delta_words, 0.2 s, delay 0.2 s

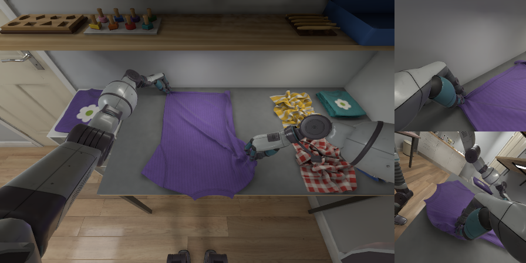R 243 609 303, -12 99 1, -99 -12 12, 0, tips 20 48 154, 30 63 155, 6 64 154. L -187 660 805, 49 87 7, -30 24 -92, 0, tips 19 -48 154, 31 -61 154, 6 -63 156. Base. Head 0 54. Camera 1488, 0 81 58, 100 0 0

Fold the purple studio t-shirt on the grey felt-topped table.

R left 36 up 4 near 2t506540481i497472486m501489494 L right 0 open 1t504479493i498513495m500508496 E500500
